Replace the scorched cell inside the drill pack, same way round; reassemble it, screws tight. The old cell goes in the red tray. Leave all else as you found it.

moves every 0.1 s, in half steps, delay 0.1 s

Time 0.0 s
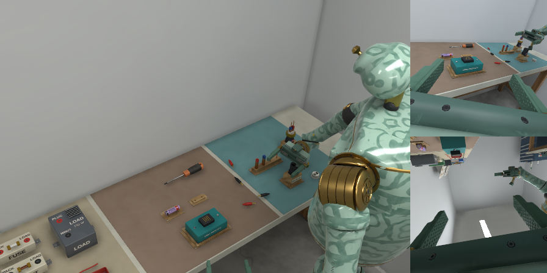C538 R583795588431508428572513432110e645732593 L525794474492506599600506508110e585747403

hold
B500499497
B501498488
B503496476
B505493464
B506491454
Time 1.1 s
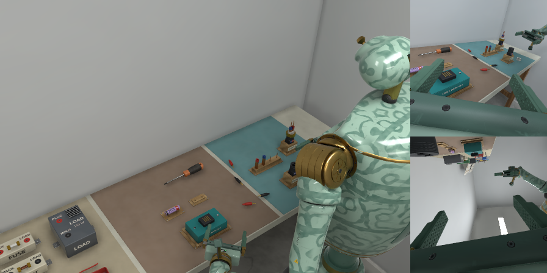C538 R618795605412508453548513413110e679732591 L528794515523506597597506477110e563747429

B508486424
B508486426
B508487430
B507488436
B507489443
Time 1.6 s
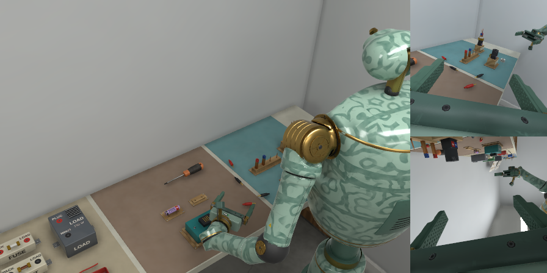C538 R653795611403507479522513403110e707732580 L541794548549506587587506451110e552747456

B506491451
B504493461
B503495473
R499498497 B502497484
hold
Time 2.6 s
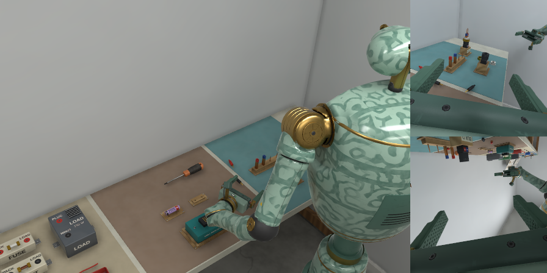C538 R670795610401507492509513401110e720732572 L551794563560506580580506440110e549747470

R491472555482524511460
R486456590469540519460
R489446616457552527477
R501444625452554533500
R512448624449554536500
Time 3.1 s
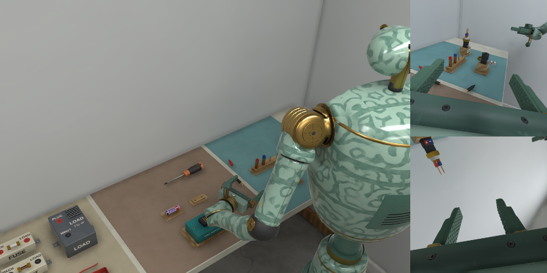C538 R667783635405491529473480406058e718732574 L551794563560506580580506440110e549747470

R522458617448550538500
R533466607446548542500
R540476597447546544500
R545486586446544546500
R549496577447542550500
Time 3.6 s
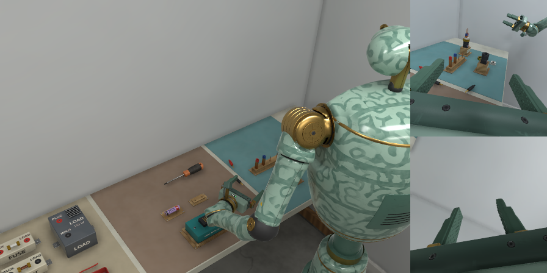C538 R676775664433485573459426447058e720730575 L551794563560506580580506440110e549747470

R553504568448540553500
R551514558447538555500
R551522547448538558500
R548530535450538558500
R543536526450536558500
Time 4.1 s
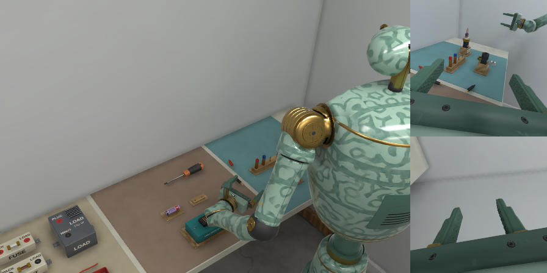C538 R689779679469502595498400501058e720730574 L551794563560506580580506440110e549747470

R536542516451536559500
R532544508454536558500
R523546497456534559500
R518548490458534560500
R511546485459536561500
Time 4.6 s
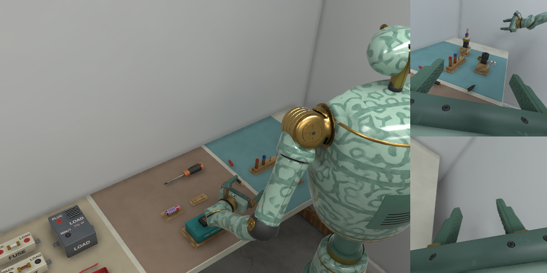C538 R697792680491533594557424532058e720733571 L551794563560506580580506440110e549747470

R505544480459536561500
R497546472459536561500
R492542468460536559500
R493534473468532547500
R492522479476522533500e507482514
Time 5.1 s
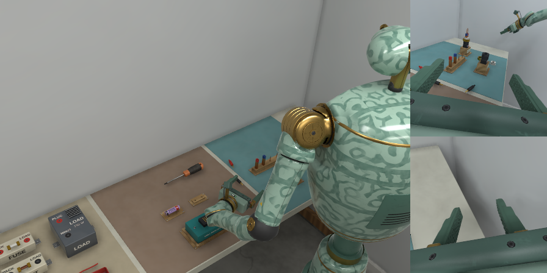C538 R696802673495561579594477524058e722730573 L551794563560506580580506440110e549747470

R495512487487512518500
R500504496495504506500
hold
hold
R476492500502494514500 L496494514487498494460
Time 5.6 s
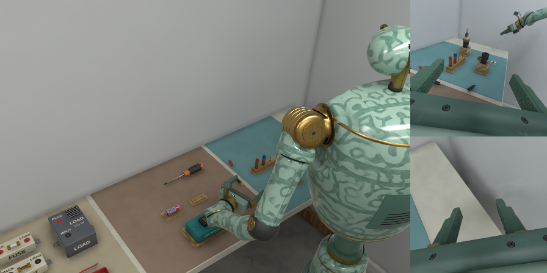C538 R696804672493565576597487520058e723728574 L551794563560506580580506440110e549747470

R445482500503488532500 L489488530471496487460
R415466499505482553500 L483480547453492479460
R394448496509478568500 L477472560441488471487
R393430489510474575500 L471468564435482469500
R403420482511472568500 L468468562433478470500e439480528
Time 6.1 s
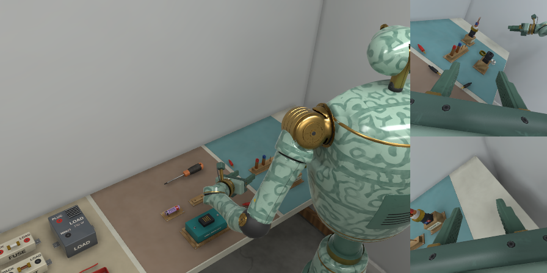C538 R672793670451546574587534537058e724728574 L546789576557530577581463454061e539744472

R428432481517468540500 L467466558434472470500
R452454480527466508500 L466464555436468471500
R472474483537466475500 L462462551435464473500
R485492484546466453500 L459460547437462474500
R491500485551464446500 L458456545440458477500e453470565
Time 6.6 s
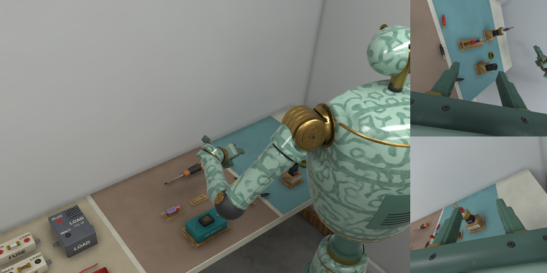C538 R660782666429529564569518570058e724727575 L536779591548560564571431512061e521736485

R493500486551464446500 L457454542441454480500
R493500486552464449500 L454452539442450483500
R493498486553462450500 L450448537446446484500
R494498484553460451500 L449444534448444488500
R494500484552460453500 L450442532449444490500
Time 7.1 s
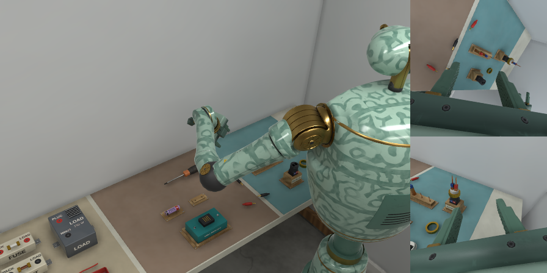C538 R658782662423536553532451581058e726724577 L522765602533583545539445574061e511726505

R494500484553460456500 L449436530452440494500
R494498484555458457500 L447430529455438497500
R495496482556456459500 L447426529458438501500e483416582
R497496481555454461500 L448424527461438504500e484400579
R499496482557454462500 L447424525465440509500e493398574
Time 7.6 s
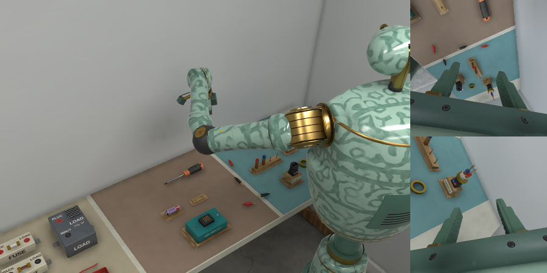C538 R657782657420543541476414544058e727722578 L508747610515597520485483597061e506705528

R499498482558454465500 L451426522469442510500e506402570
R497496481556452468500 L457430518475448513500e516414562
R497494481556452468500 L464438517481458513500e522426554
R499494482557450471500 L478460510488474508500e518450537
R500496480558448473500 L489480504494488504500e511474518
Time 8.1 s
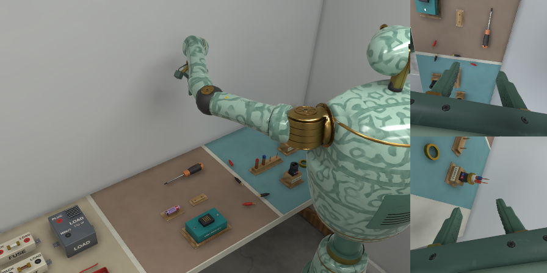C538 R656781652418549529444421476058e728720579 L497730615501600501445500584061e510684543

R500496480559448476500 L496492500
R501494478559448476500
R501494478558448478500 L500500500500500500500
R503494479559446481500 L500500500
R505494480558446482500
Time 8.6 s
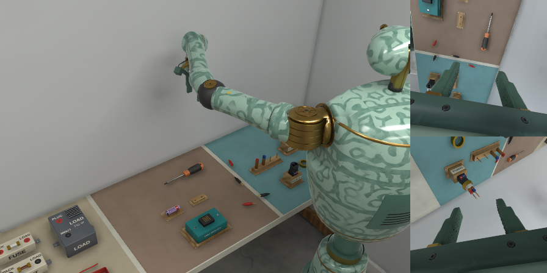C538 R657780647418554516460464416058e729719579 L496729615500600500443500583061e511682544

R504492482555448485500
R502494486544456489500
R500496489529470493500
R501498494515484496500
hold
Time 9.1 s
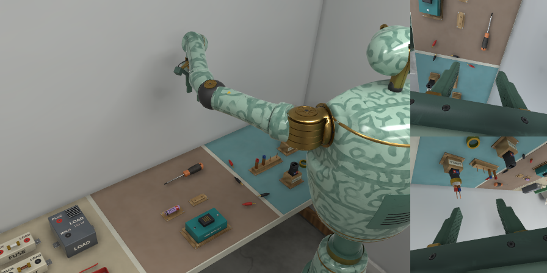C538 R657779644419557508490500400058e730717579 L496729615500600500444500583061e511683544

hold
R501498498
L501500498
L501502498
Re504506500 L500506500e498506499
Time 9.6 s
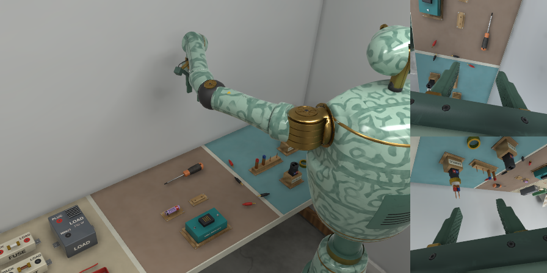C538 R658779644419558508490500400058e730717579 L496730615500600500444500583061e511683544

L500510500
Re507506499 L501510498e498510499
R500496500e509506500 L501512498e498512499
Re509510500 L501516498e498516499
Re509510500 L500516500e498518499
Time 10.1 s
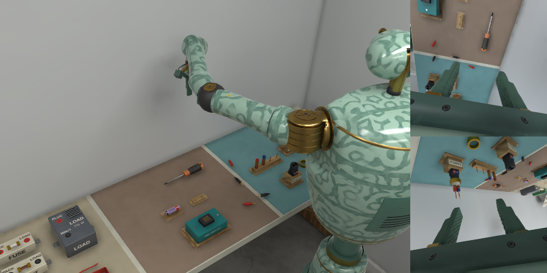C538 R657779643419558508490500400058e732719579 L496733615500600500444500583061e510686544

Re511510500 L500520500e498520499
Re513512501 L500522500e498522499
Re513514499 L500524500e498524499
Re512514499 L500526500e496526498
Re513514501 L501530498e496530498
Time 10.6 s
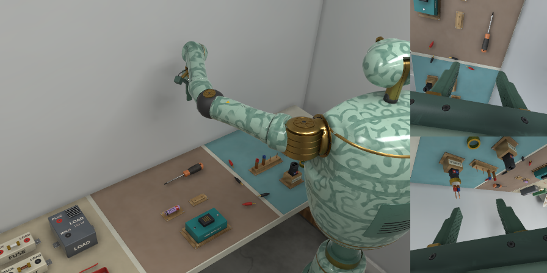C538 R657779644419558508490500400058e735723579 L496740615500600500444500583061e510692544

Re513516501 L501532498e496532498
Re513518499 L500534500e496534498
Re513518499 L500534500e496536498
R501498498e513520499 L501536498e495538498
R501498498e513520499 L501538498e495538498
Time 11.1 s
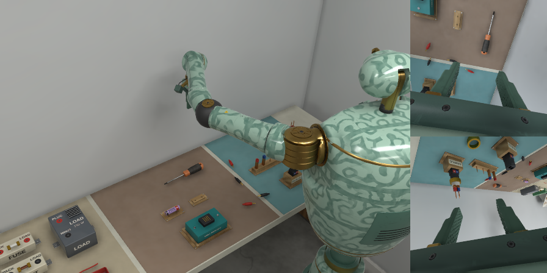C538 R658779644419558508490500400058e739728580 L496750615500600500444500583061e509702544

Re513520501 L500538500e496538500
Re513520501 L500540500e496540500
Re513522501 L500542500e494542499
Re513524501 L501542498e494542499
Re510524502 L501544498e492544499
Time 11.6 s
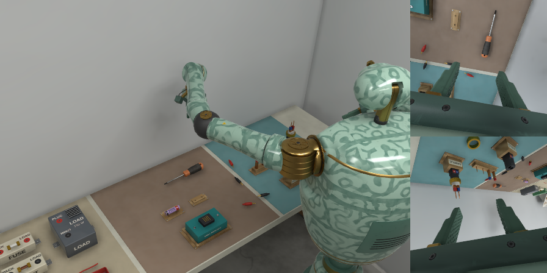C538 R657778644419558508490500400058e742734580 L496762615500600500444500583061e507714544

Re510522502 L500544500e494544499
Re510524502 L500546500e494544499
Re510526502 L500546500e492544499
R501498498e510526502 L501546498e492546499
Re508526501 L499542497e492544499
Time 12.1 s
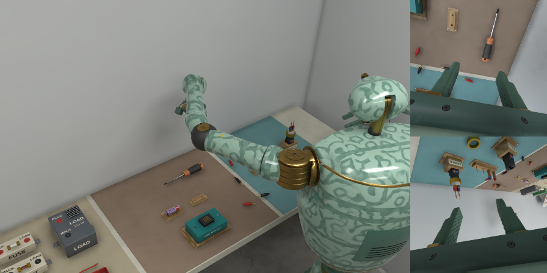C538 R657778643419558508490500400058e745741581 L496775615500600500444500583061e505726543

Re507524503 L498536499e494540499
Re506524505 L500536500e493540501
Re506526505 L500540500e491542500
Re506528505 L501542498e492544499
Re505528504 L501540498e492540499
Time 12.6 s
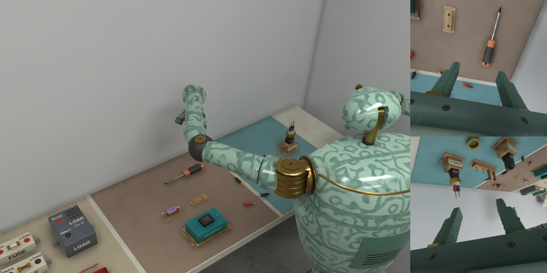C538 R657778643419558508490500400058e747748582 L496786615500600500444500583061e503738543

Re505524504 L501538498e493538501
Re505524504 L500536500e493538501
Re504526506 L500536500e491538500
Re504528506 L500538500e491540500
Re504528506 L501538498e491540500
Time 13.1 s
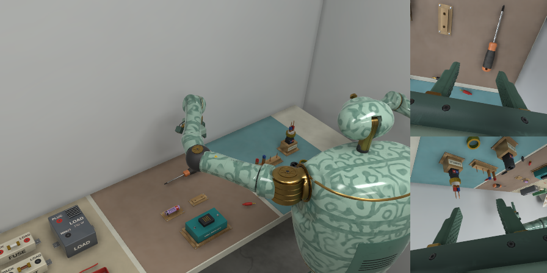C538 R657778643419558508490500400058e748755584 L496797615500600500444500583061e500749543

R501500498e504526506 L501536498e491540500
Re503528508 L501534498e491540500
Re503528508 L500534500e491540500
Re502528510 L500534500e491538500
Re500530509 L499532497e491538500
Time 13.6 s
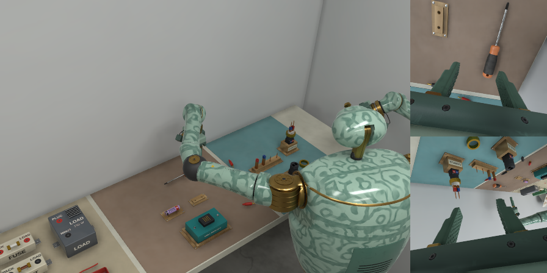C538 R657778643419558508490500400058e748762586 L496807615500600500444500583061e498759543

Re500528509 L501528498e491536500
Re500524509 L500526500e493532501
Re500522509 L500526500e493528501
Re499518506 L501522498e494524499
Re499516506 L501520498e496522500
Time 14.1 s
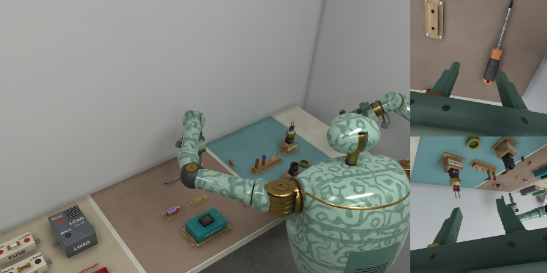C538 R657778643419558508490500400058e748769588 L496814615500600500444500583061e496768543

R500502500e500514504 L501518498e496520500
Re500514504 L501518498e496518500
L500514500e497516501
L498510499e497512501
L499508497e498510499
